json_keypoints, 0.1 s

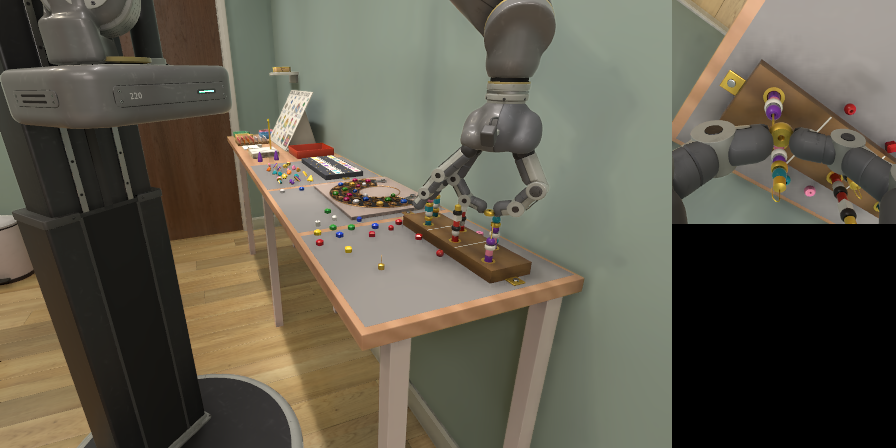R 596 277 918, -3 0 -100, -100 8 3, 10, tips 0 -19 158, 30 111 167, 0 14 160, -30 113 166. Base. Camera 693 -368 1138, -49 79 -36, 86 52 -3
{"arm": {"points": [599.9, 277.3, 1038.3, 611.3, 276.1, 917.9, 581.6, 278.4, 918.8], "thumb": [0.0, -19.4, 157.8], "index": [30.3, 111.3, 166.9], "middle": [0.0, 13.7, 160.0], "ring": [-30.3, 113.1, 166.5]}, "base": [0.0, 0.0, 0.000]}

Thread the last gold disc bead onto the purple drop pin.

{"arm": {"points": [606.6, 284.4, 1036.5, 613.1, 284.3, 916.2, 593.1, 285.5, 916.8], "thumb": [0.0, -17.5, 156.8], "index": [30.3, 110.9, 167.2], "middle": [0.0, 10.7, 158.3], "ring": [-30.3, 113.4, 166.3]}, "base": [0.0, 0.0, 0.001]}
